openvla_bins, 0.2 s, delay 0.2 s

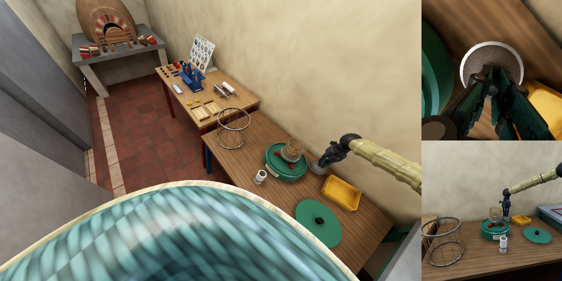R 727 146 913, -1 61 79, 85 43 -32, 11. Base. Camera 1625, 0 -61 -79

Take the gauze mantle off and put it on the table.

128 135 136 128 128 128 0 128 128 128
